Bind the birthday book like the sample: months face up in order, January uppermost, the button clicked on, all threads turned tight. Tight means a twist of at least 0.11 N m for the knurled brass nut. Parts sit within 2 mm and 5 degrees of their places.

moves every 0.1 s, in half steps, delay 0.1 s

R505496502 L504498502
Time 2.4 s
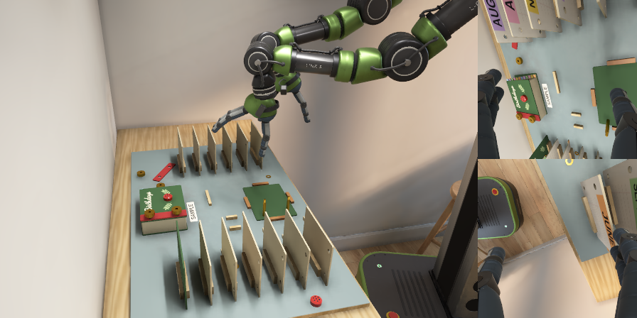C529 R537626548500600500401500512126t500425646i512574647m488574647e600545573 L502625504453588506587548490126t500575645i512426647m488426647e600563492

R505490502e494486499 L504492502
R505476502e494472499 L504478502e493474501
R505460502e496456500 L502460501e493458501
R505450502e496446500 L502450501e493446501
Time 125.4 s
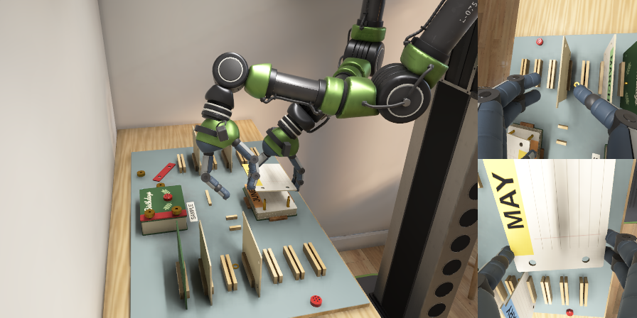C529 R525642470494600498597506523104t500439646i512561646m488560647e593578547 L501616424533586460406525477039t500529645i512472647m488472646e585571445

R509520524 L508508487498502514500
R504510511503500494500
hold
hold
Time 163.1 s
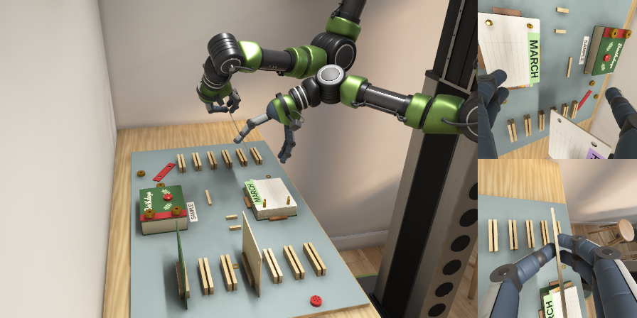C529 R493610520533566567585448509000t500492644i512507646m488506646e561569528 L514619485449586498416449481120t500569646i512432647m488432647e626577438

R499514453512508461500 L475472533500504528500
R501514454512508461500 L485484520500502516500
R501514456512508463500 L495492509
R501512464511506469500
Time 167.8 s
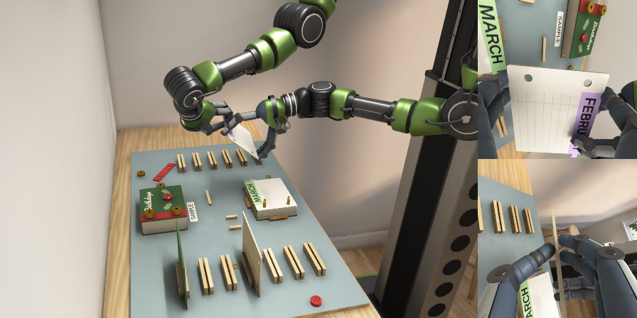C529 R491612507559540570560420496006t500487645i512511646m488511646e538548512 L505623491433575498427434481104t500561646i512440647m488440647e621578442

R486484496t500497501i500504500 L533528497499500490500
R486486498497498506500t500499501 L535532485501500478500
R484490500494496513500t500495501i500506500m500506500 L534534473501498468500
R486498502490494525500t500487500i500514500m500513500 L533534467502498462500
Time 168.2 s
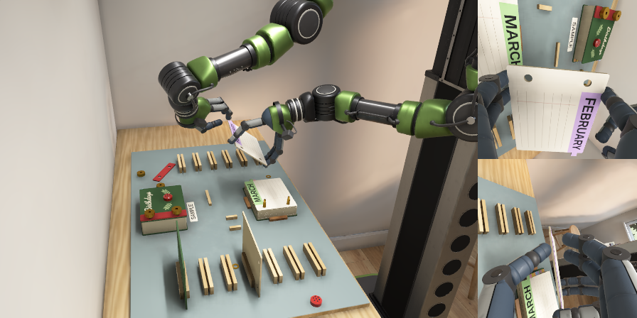C529 R488610507557543570562422498015t500483645i512515646m488515646e538548512 L510629489442582498420443481104t500561646i512440647m488439647e623578440

R489504504487494532500 L533532467502498460500
R493508507486492536500m500509500 L535534467502498460500
R493510507484492538500 L535534467504498460500
R493512507484492538500 L536534465502498458500
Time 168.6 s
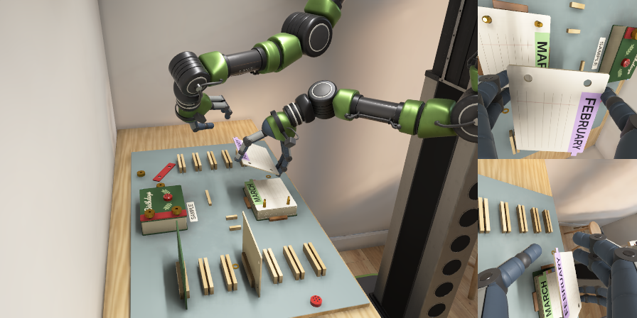C529 R486612507543559568577437507039t500471645i512528646m488527647e547558518 L517635483464593499409464479104t500561646i512440647m488439647e624578439

R493512507486492538500 L534534465502498458500
R493514507486492538500 L533534467502498458500
R493514507486492538500 L531534468502500460500
R493514507486490538500 L526528474503500468500
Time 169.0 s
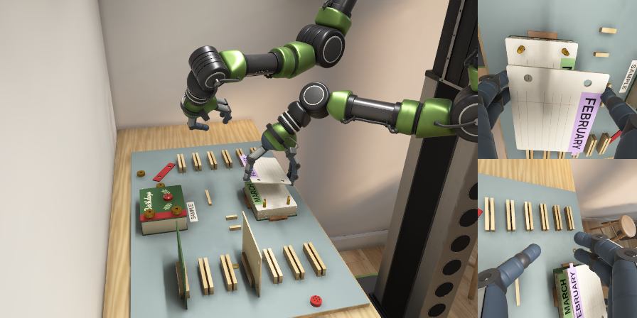C529 R483615508524573564589458515040t500471645i512528646m488528647e558566524 L523642476488599500403489478104t500561646i512440647m488439647e623578441

R495512507486492536500 L521520479502500476500
R495510505487492530500
R497506506491494523500
hold
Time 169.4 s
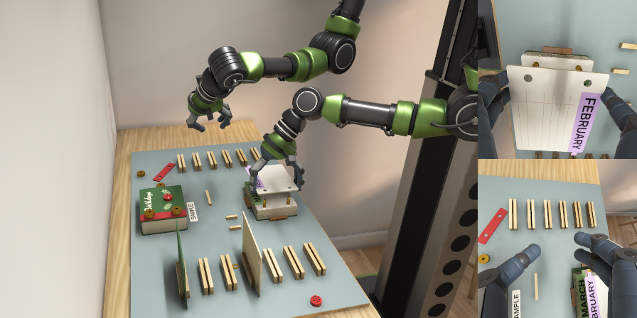C529 R482617509506581559595477522040t500471645i512528646m488528647e566571529 L525644474499600500402499478104t500561646i512440647m488439647e621578442

L502500500
R502500500500500502500
hold
hold
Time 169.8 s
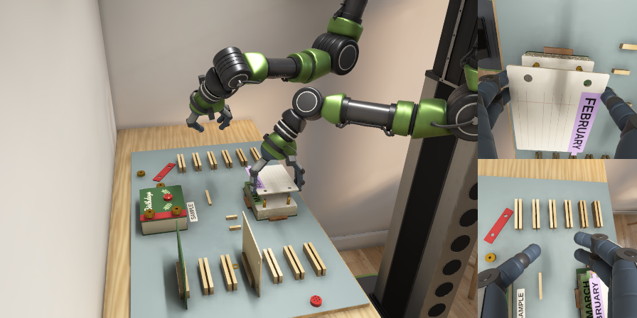C529 R481617509503581558595480523040t500471645i512528646m488528647e568571530 L525645474499600500402499478104t500561646i512440647m488439647e621578442

Rt500495500i500504500m500505500 L502506500504498501500
Rt500487500i500513500m500513500 L502512500506498501500
Rt500479500i500521500m500521500 L502520500
Rt500475500i500526500m500526500 L502524500
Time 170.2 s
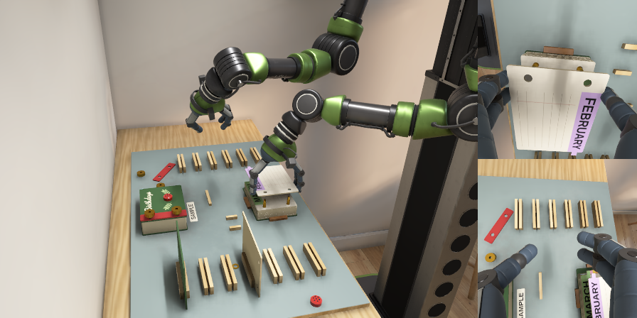C529 R482617509503581558595480523062t500460646i512539647m488538647e568571530 L525646474499600502403499477104t500561646i512440647m488439647e622578442

Rt500474500i500524500m500528500 L502526500
Rt500479500i500521500 L502526500
Rm500513499 L502524500
L502522500
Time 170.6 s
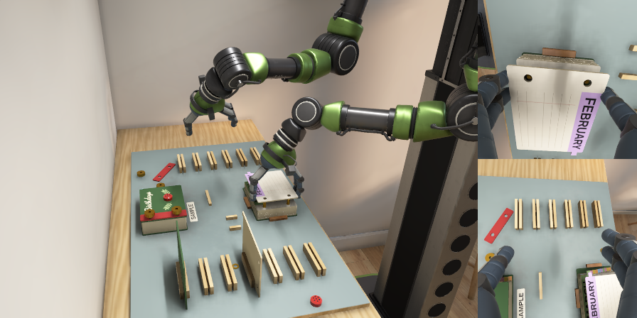C529 R482617509503581558595480523116t500432646i512566647m488565647e568571530 L525651474499600502403500477104t500561646i512440647m488439647e621578442

L502518500
Rm500501500 L502514502t500488501i500510501m500510501
Lt500496501i500503501m500503501
L502504502t500501500i500499500m500499500
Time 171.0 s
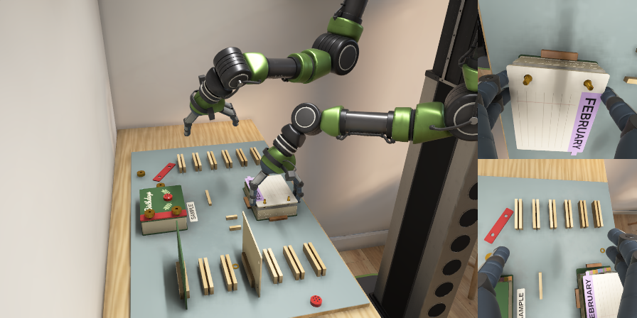C529 R482617509503581558595480523120t500431646i512568647m488568647e568571530 L526654474499600503403500477105t500561645i512440647m488439647e620578442

Lt500502500i500498500m500498500
L502500500t500503500i500497500m500497500
Lt500504500i500496500m500496500
L502496500t500506500i500495500m500494500
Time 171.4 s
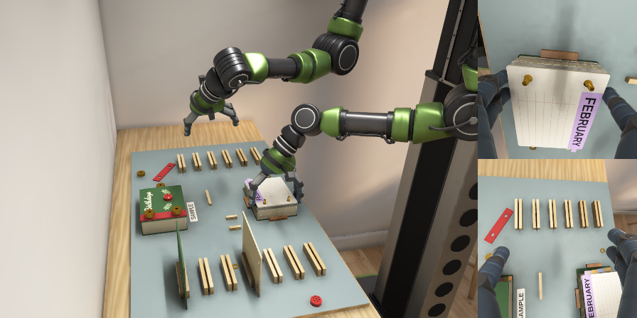C529 R482617509503581558595480523120t500431646i512568647m488568647e568571530 L525654474499600503403499477112t500565645i512436647m488436647e620578442

L502480500m500497500
L502462498t500495500i500505500m500505500
L501440496t500487500i500512500m500512500
L498428490498498500500i500512500m500512500
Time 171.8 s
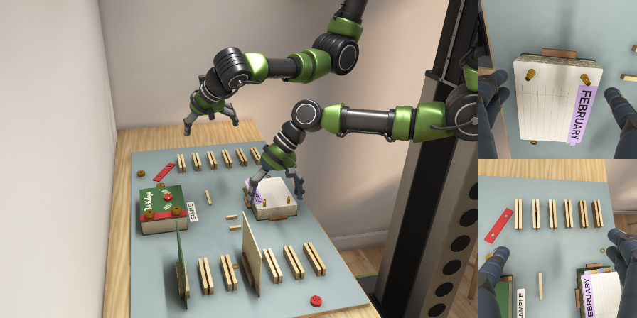C529 R482617509503581558595480523120t500431646i512568647m488568647e568571530 L525649473499600503403499477107t500563646i512438647m488438647e621578442

R509500497498500502500 L492428471492498499500t500488500i500512500m500511500
R515502494494500501500 L487438452488500496500t500488500i500512500m500512500
R522504489491500503500 L481450435484500496500t500488500i500512500m500512500
R526506486490500502500 L478458428482500495500t500488500i500512500m500511500
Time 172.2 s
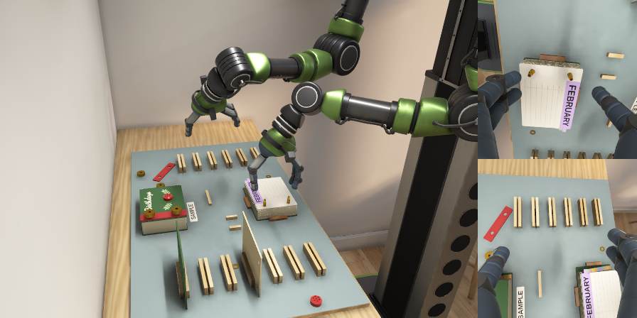C529 R483618508503583556595481523120t500431646i512568647m488568647e569572531 L523638466500600497403499477078t500548646i512453647m488452647e621578442

R533510481485500504500 L477464426481500495500t500488500i500512500m500512500
R540510478483502504500 L477468424481500495500t500488500i500512500m500512500
R546510477481502505500 L477472422481500495500t500488500i500512500m500512500
R551512473479502505500 L477476422481500495500t500499500i500502500m500503500
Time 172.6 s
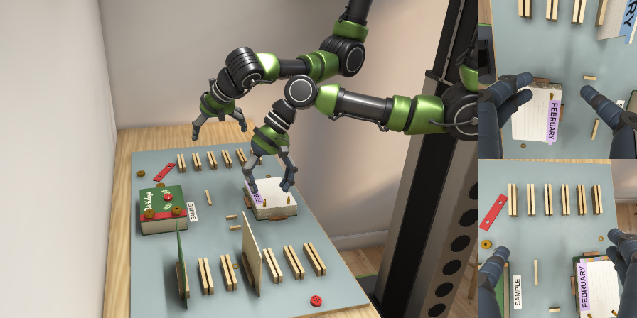C529 R489620504501588548596486524120t500431646i512568647m488568647e575574534 L518632452503599486403500477051t500534646i512466647m488465647e618578443

R555516470477500507500 L477480422479500495500t500495499i500504499m500504499
R560516466475500506500 L478484420479500495500t500496500i500503500m500504500
R566518463471500508500 L478490418477500494500i500505500m500505500
R573520460469502507500 L478494418477500494500t500500501i500501500m500501500
